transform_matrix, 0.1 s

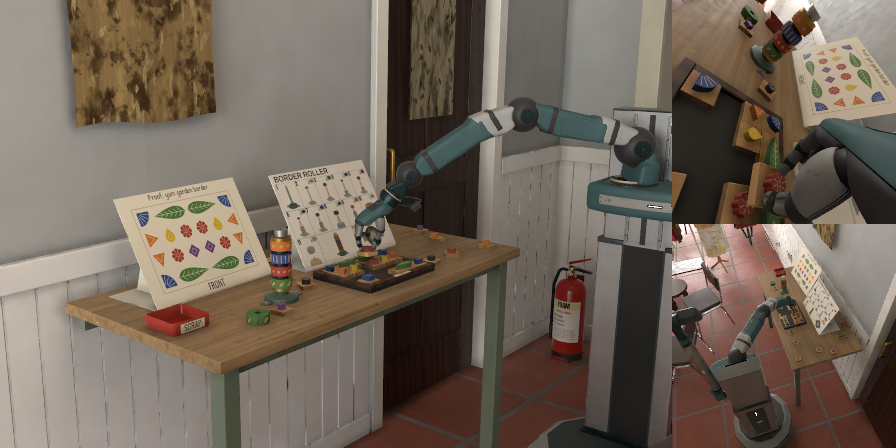R 594 -542 78, -10 -17 -98, 86 -51 0, 10, tips 15 29 124, 16 65 125, 7 44 69. Base. Camera 2392 894 674, -74 -64 -23, -65 76 0
matrix: 0.504 0.858 -0.100 0.594 0.840 -0.514 -0.173 -0.542 -0.200 0.003 -0.980 0.078; gripper: 0.010; thumb: 0.015 0.029 0.124; index: 0.016 0.065 0.125; middle: 0.007 0.044 0.069
base: 0.000 0.000 0.000

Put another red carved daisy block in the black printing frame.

matrix: 0.485 0.870 -0.089 0.618 0.850 -0.493 -0.183 -0.535 -0.204 0.013 -0.979 0.078; gripper: 0.000; thumb: 0.015 0.032 0.123; index: 0.016 0.062 0.125; middle: 0.007 0.043 0.069
